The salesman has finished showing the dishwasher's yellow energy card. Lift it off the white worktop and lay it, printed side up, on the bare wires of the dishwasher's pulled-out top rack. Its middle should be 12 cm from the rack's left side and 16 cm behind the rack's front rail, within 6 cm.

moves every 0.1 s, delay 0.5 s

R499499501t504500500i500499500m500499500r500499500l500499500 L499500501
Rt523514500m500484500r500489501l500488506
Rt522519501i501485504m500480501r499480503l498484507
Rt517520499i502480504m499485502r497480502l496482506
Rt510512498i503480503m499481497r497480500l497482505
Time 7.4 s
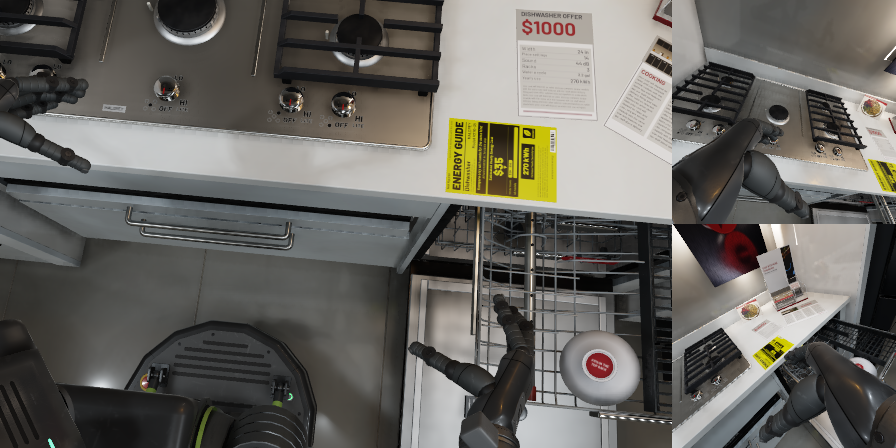C576 R533672263461563567589508545096t515488623i521606624m504606625r487607622l472604602e535704174 L417664325576564505521484404096t515512623i521394624m504394625r487393622l472396602e319671305

Ri501480501m500481496r499480498l499482503
Rt505502499i499480499m501481496r501481497l501482501
Rt505501499i498480498m501483494r503482495l504483500
Rt507500498i498480496m501483492r503483494l505484498
Rt510500497i498481494m501484491r503483492l506486497
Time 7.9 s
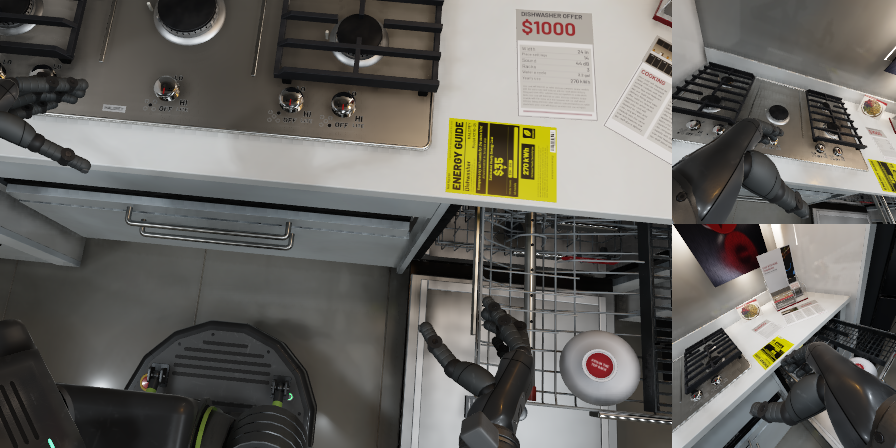C576 R533672263461562567589508545065t538508624i523588628m503587627r485586624l469585610e535704174 L417664325576564505521484404096t515512623i521394624m504394625r487393622l472396602e319671305

Rt512500496i499486495m501485490r502484491
Rt513501495i499491495m501486489r502485490l502495497
Rt512502494i500495496m501488489r502487489l502496497
Rt512502494i500496496m501491492r501491491l502496497
Rt512502494i500496496m500495496r501495492l502496497
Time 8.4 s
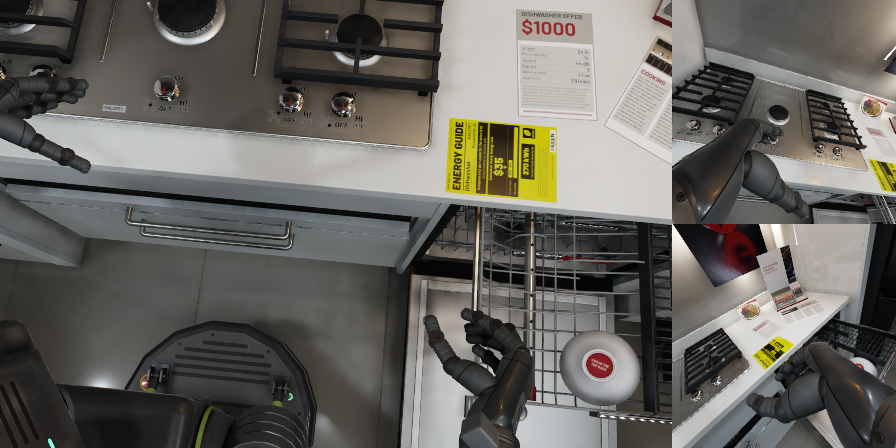C576 R533672263461562568589508545030t549512621i522557626m504556617r488556617l472558611e535704174 L417664325576564505521484403096t515512623i521394624m504394625r487393622l472396602e319671305

Rt511502494i499496496r500498494l502496497
R498499502t511502493l502497497
R498498502t510503493i500498498l502497497
Rt510503493l501497496
Rt509503492l501498496
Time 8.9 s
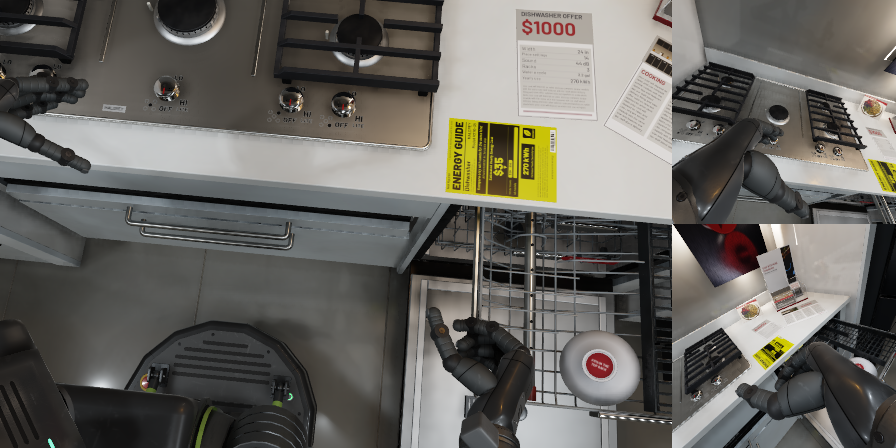C576 R533672263461562567589508545012t569513613i521543618m506537601r490535602l477548606e535704174 L417664325576564505521484403096t515512623i521394624m504394625r487393622l472396602e319671305

Rt509503492l502498496
Rt508503492l502498496
R499500502500499504500t508503492l502497495
R498500506501497519500t507504492
R497501510502495535500t507504491
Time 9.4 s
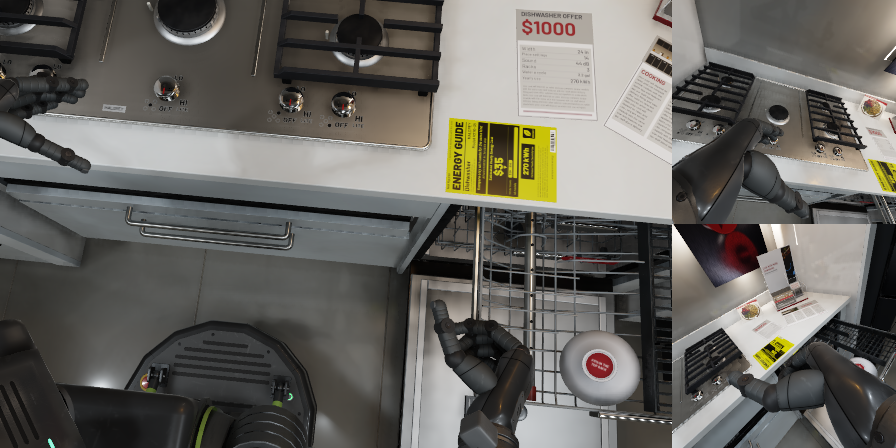C576 R533672263461562568589508545005t586517602i520540614m506536601r490534597l478542601e535704174 L417664325576564505521484403096t515512623i521394624m504394625r487393622l472396602e319671305

R498502512501495545500t508505489
R499504513499497547500t508506488l502501500e501503502
R501504514498499547500t508506486l502502500e500503501
R501505515496501547500t507508483l502503501e500503501
R502505515494504547500t507509482l503504502
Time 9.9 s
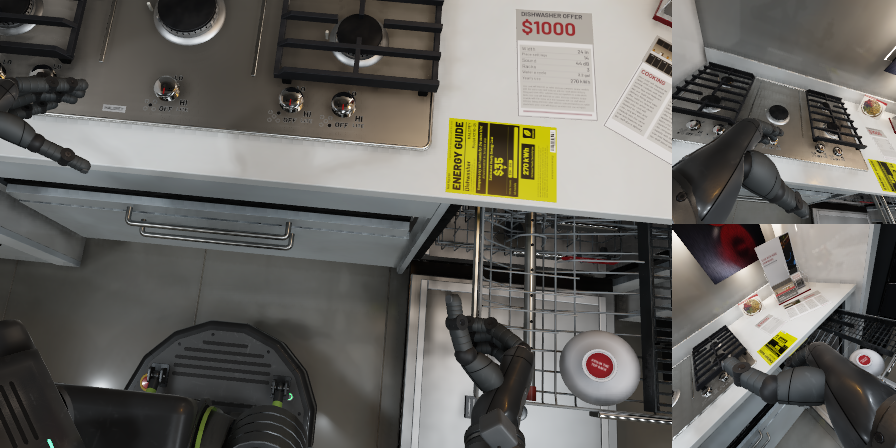C576 R532672264450555567586521547000t598523589i520540614m506536601r490534597l479538594e535704174 L417664325576564505521484403096t515512623i521394624m504394625r487393622l472396602e319671305

R502505516492506546500t504507487l503504502
R502504518492507545500l503505502
R502505520491508545500l503505502
R503504522490510544500l503505502e498498497
R504503523489512544500l503505502
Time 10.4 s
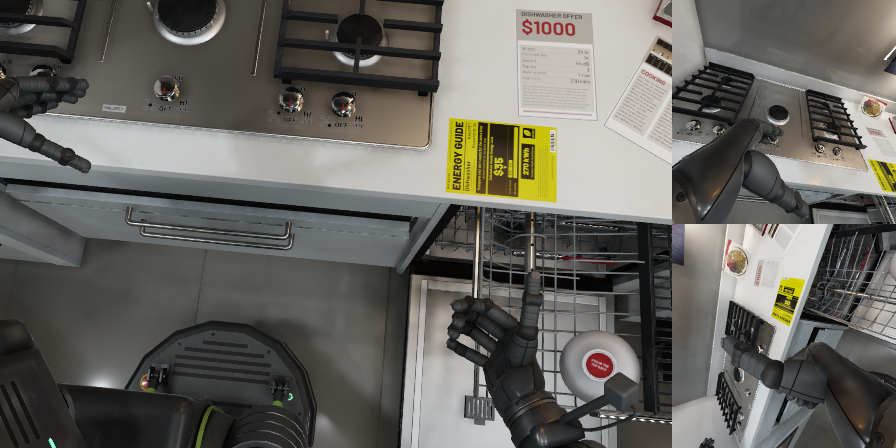C576 R532672271424503564542577547000t611533567i520540614m506536601r490534597l478534592e535705175 L417664325576564505521484403096t515512623i521394624m504394625r487393622l472396602e319671305

R505501526489514544500l503505502
R507501528489515543500l503505502
R509500532489517543500l503505502
R511499534490518542500l503505502
R513500537490520541500l503505502
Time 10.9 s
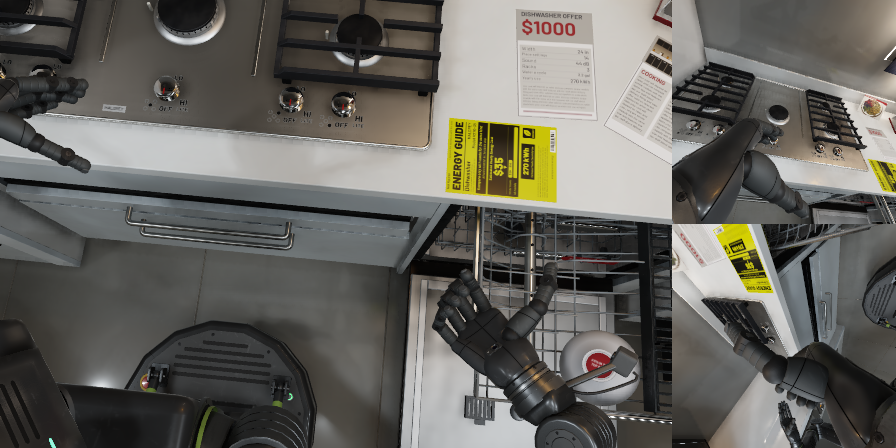C576 R534673281449462577478592531000t614538557i520540614m506536601r490534597l478534592e534704173 L417664325576564505521484403096t515512623i521394624m504394625r487393622l472396602e319671305

R514500539491521540500l503505502
R514502539492522540500l503504502
R514503539493521539500l503504502
R514506538494521538500l503504502
R512507536495521537500l503505502
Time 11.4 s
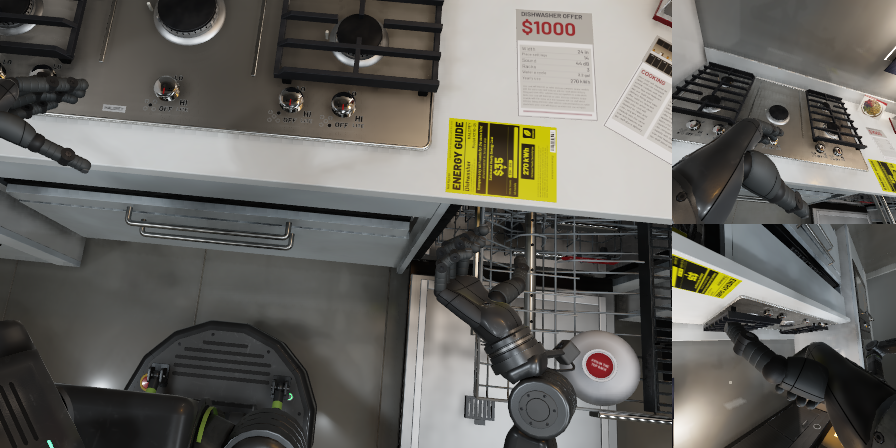C576 R541673296505460592427561530000t614538557i520540614m506536601r490534597l478534591e536696172 L417664325576564505521484403096t515512623i521394624m504394625r487393622l472396602e319671305

R511512536496521539500l503505502
R511516537497521540500l503505502e517479547
R512521537498521541500l503505502e518497548
R512524537498521542500l503505502e519513550
R512527536498521542500l503505502
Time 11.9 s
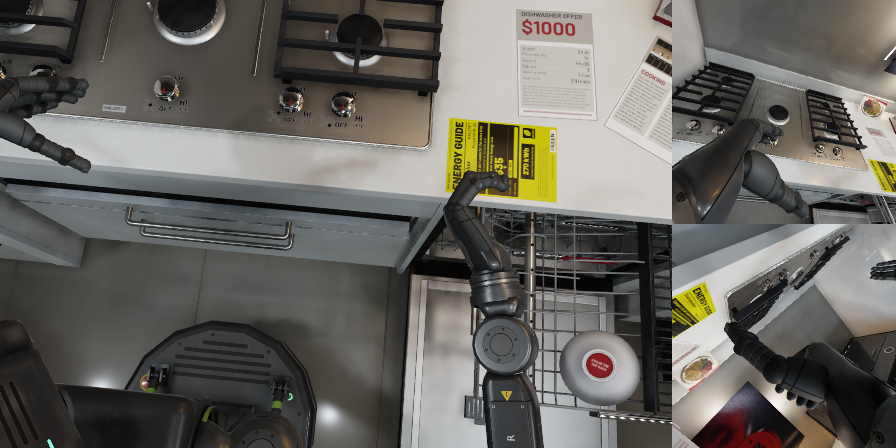C576 R551677315554494584417512555000t614538557i520540614m506536601r490534597l478534592e543675182 L417664325576564505521484404096t515512623i521394624m504394625r487393622l472396602e319671305

R512528536498521542500l503504502
R514530537499520542500l503504502
R514530538499519542500l503504502
R511530540499517543500l503505502
R506530541498515542500l503505502
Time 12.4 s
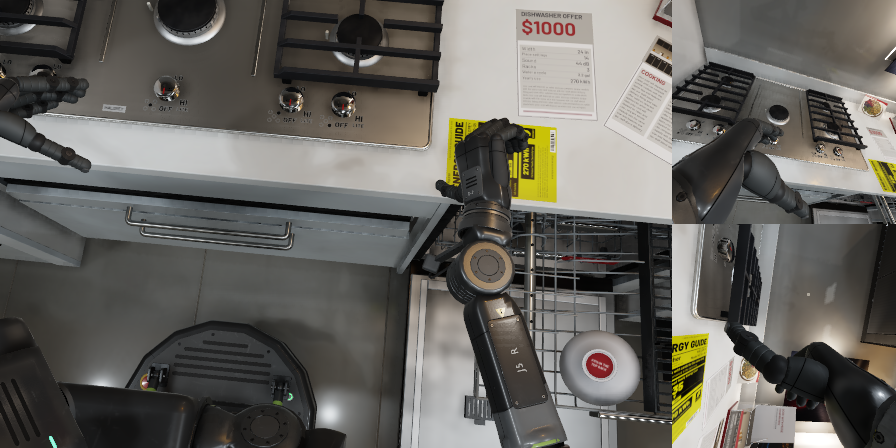C576 R558689331567544559451467581000t614538557i520540614m506536601r490534597l478534591e551666205 L417664326576564505521484404096t515512623i521394624m504394625r487393622l472396602e319671305

R503530537498510533500l503505502
R502530531499506522500l503505502
R503528522500503510500l503505502
R503525516l503505502
R502517509l503504502
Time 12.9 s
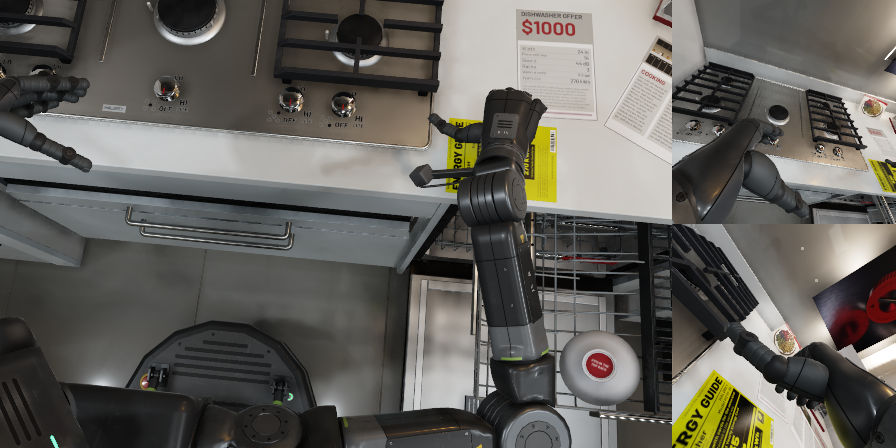C576 R563707349533586538510457589000t614538557i520540614m506536601r490534597l478534591e556694231 L417664326576564505521484404096t515512623i521394624m504394625r487393622l472396602e319671305

Rl503504502
Rl503504502
R499498500500500500500l503505502
Rl503505502
R499498500l503505502
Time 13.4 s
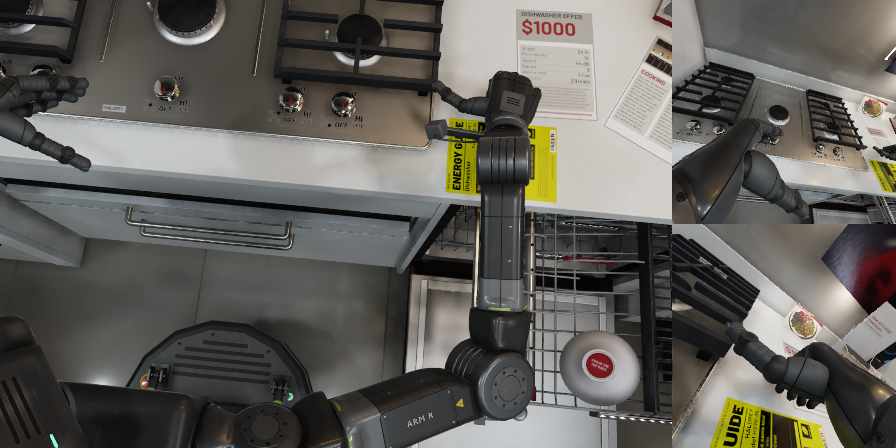C576 R564723362511593534529464589000t614538557i520540614m506536601r490534597l478534591e550708248 L417664326576564505521484404096t515512623i521394624m504394625r487393622l472396602e319671305

R500501499l503505502
R501507499l503505502
R501513500l503505502
R500514500l503505502
R499511497l503504502
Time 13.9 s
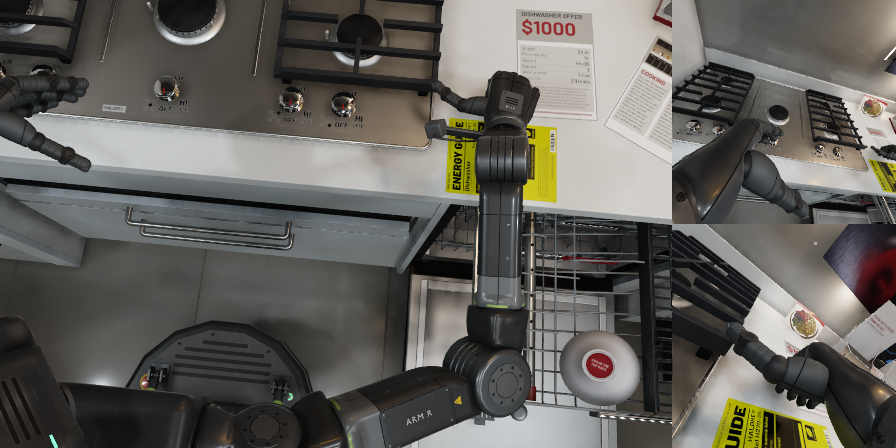C576 R564724362511593534529464589000t614538557i520540614m506536601r490534597l478534591e549709249 L417664326576564505521484404096t515512623i521394624m504394625r487393622l472396602e319671305

R498506490l503504502
R497506483l503504502
R497507477i499497499l503505502
R497507474i499494497l503505502
R498507472i500491496l503505502
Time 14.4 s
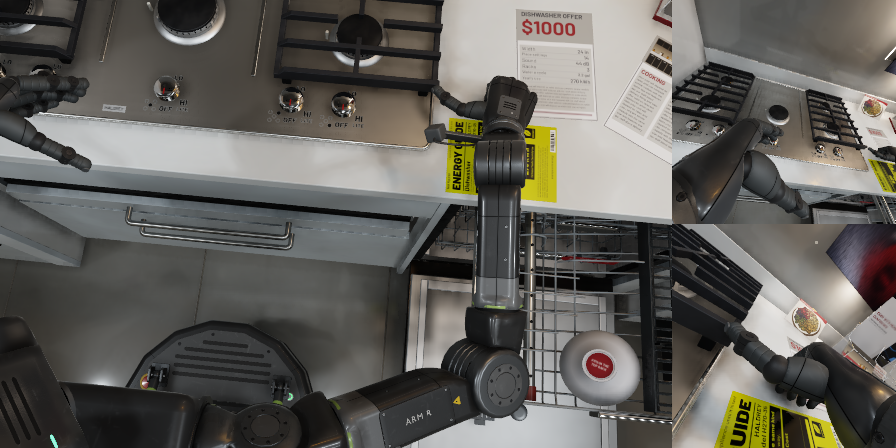C576 R565728363511593534529464589000t614538557i520539613m506536601r490534597l478534591e549710248 L417664326576564505521484404096t515512623i521394624m504394625r487393622l472396602e319671305

R498507473i500489494l503505502
R497507477i500489494l503505502
R497507483i499491495l503505502
Ri499497498l503504502
Ri500504503l503504502
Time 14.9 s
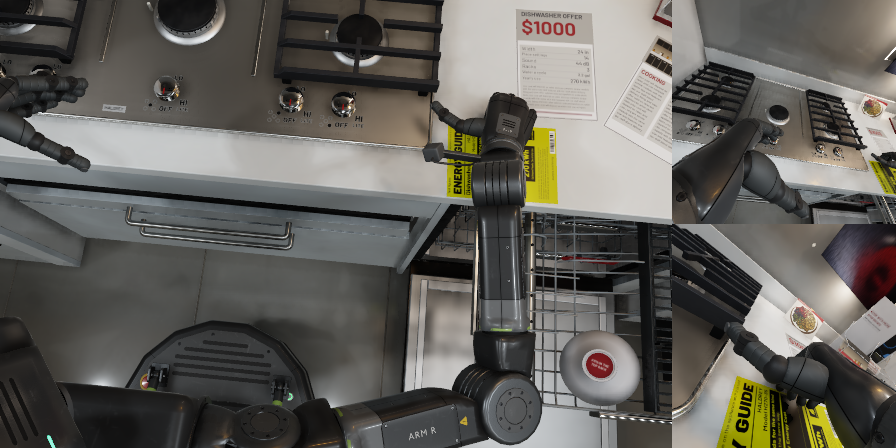C576 R564728354511593535529463588000t614538557i520542615m506536601r490534597l478534591e552707240 L417664326576564505520484404096t515512623i521394624m504394625r487393622l472396602e319671305

R499505498i502511506l503504502
Ri502512507l503505502
R499503499t498495508i503522513m499510511r499509511l499511509
R498488495504500498500t484482533i502532515m498533525r497535525l495537518
R494469489510500496500t460475551
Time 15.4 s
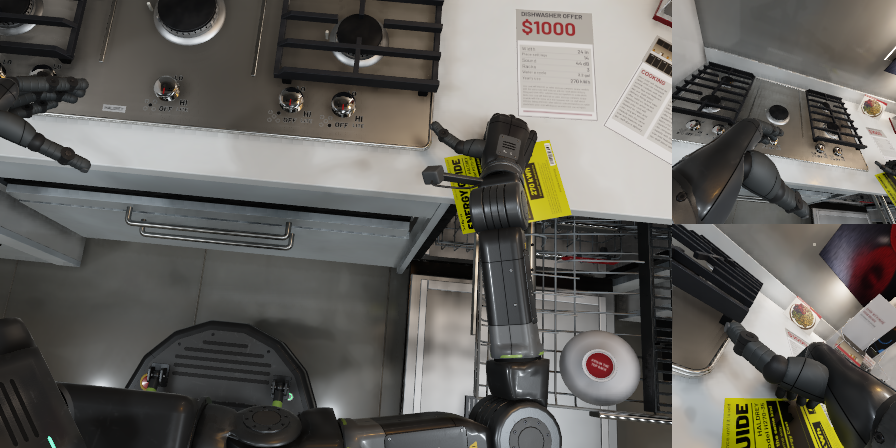C576 R563728347511593535529464589000t614538557i519532609m506536601r490534597l478534591e555700230 L417664325576564505520484404096t515512623i521394624m504394625r487393622l472396602e319671305

R491464482513501494500t434479553
R486474477513502495500t417491535e499431472
R484487473511502496500t439497515l499503500e495446474
R486493468512502496500t468501503e492463474
R486496463513503495500t491506499l501500500e491475471
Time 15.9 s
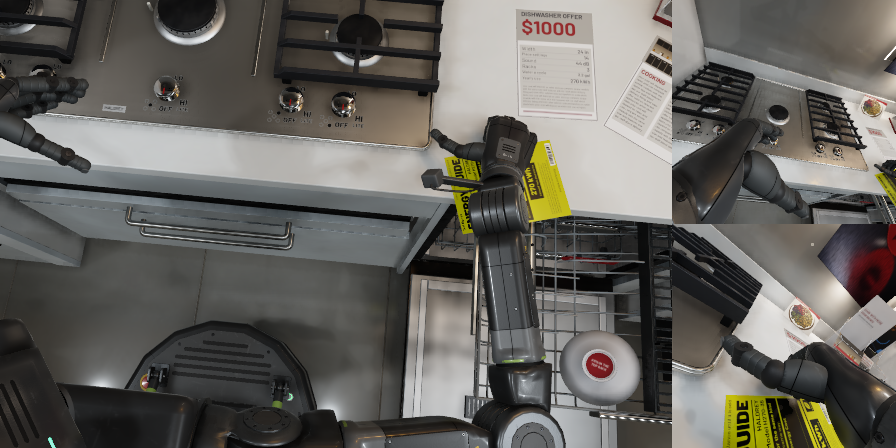C576 R563726345512592537529461588016t606526579i522559623m504556620r489554617l474557607e555698229 L417664326576564505521484404096t515512623i521394624m504394625r487393622l472396602e319671305

R484499459514504495500t498512500e491483470
R482498456516505494500t500505500i500499500m500499500e491486472
R481498454517505493500t501516497i499493498m500496498e491487477
R479499452518505492500t500504500i500501500m500500499
R480500455518505492500t500504500m500501500
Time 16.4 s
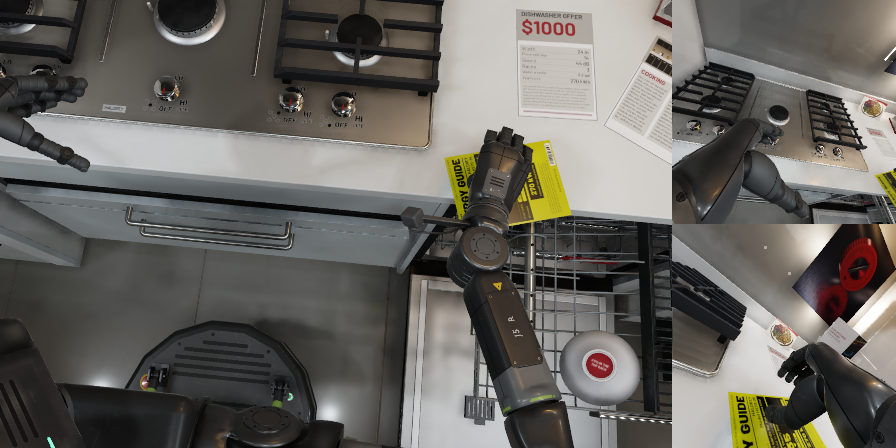C576 R558716333522581555526441576042t516511624i521568625m504568626r487569622l472572609e555671215 L417664326576564505521484404096t515512623i521394624m504394625r487393622l472396602e319671305

R482504459518505492500t500510498i500496499m500498499
R487512468517507492500t500499501i500501501m500501501
R492526483515509492500t500498501
R499534499514510492500i500504501
R507533513513509492500
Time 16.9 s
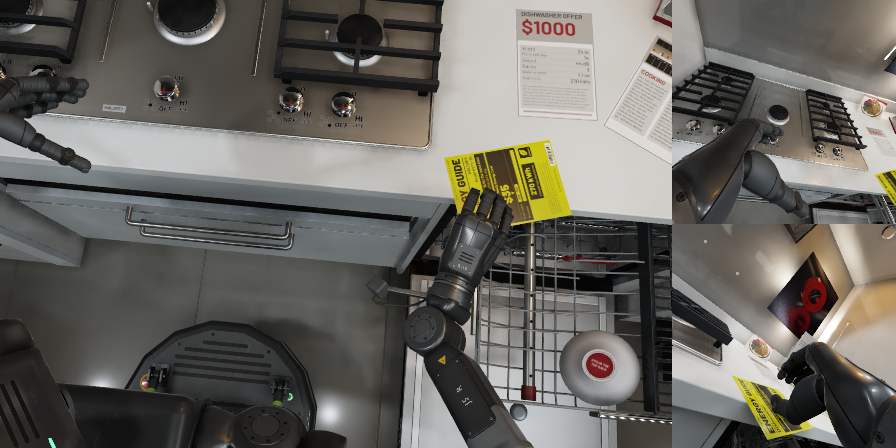C576 R549715311535559573524420554026t516525623i521566625m504567624r487569622l473571610e550664202 L417664325576564505520484403096t515512623i521394624m504394625r487393622l472396602e319671305

R513523522511506492500
R515512524509504493500
R513504520506502495500
R507500512503501498500
hold
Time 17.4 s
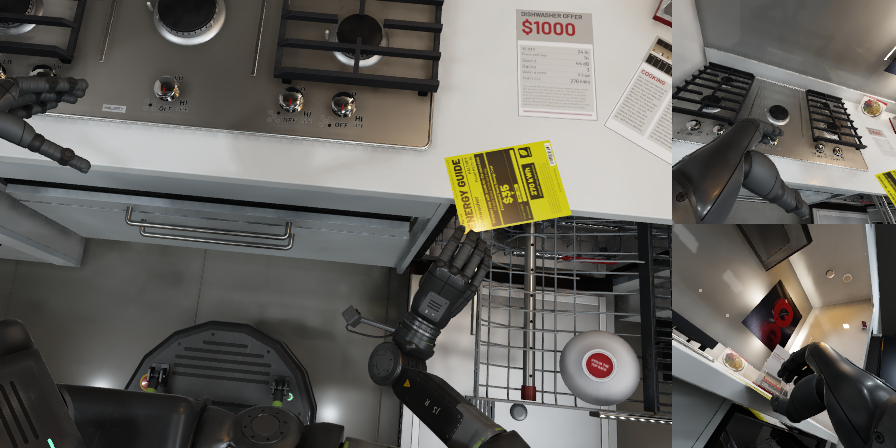C576 R546724301550533580518406528028t515525624i521568626m504568626r487569622l473571610e554676210 L417664325576564505521484404096t515512623i521394624m504394625r487393622l472396602e319671305

R500499500500500500500
hold
hold
hold
hold
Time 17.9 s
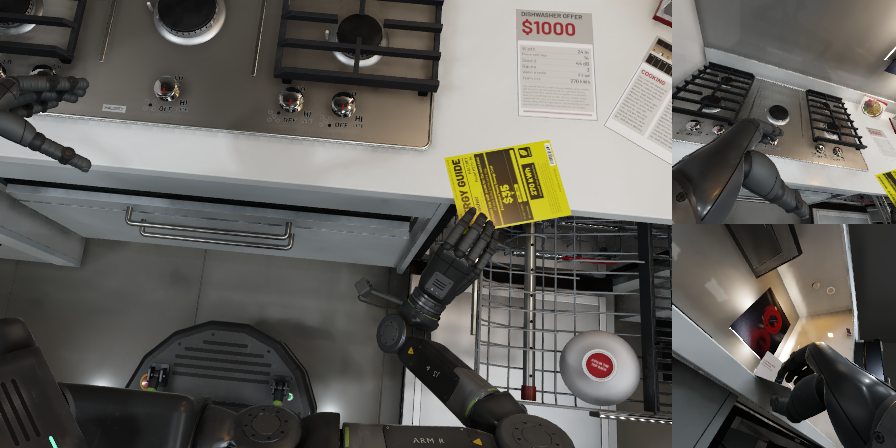C576 R552729310556519581511402516028t515525624i521568625m504568626r487569622l473571610e556691222 L417664326576564505521484404096t515512623i521394624m504394625r487393622l472396602e319671305

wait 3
Re499501499
hold
Re499501499
Re499502498
Re500505494
hold
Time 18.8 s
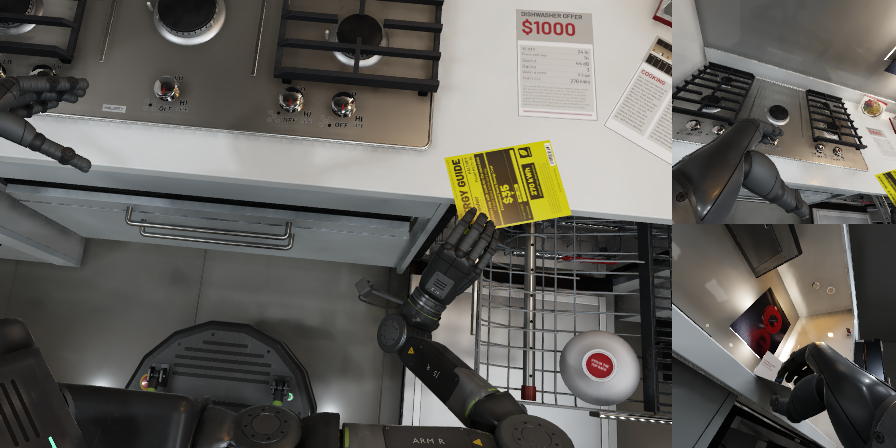C576 R552729310556519581511402516028t515525624i521568625m504568626r487569622l473571610e556691222 L417664326576564505521484404096t515512623i521394624m504394625r487393622l472396602e319671305

hold
Re500504495
hold
Re499506494
hold
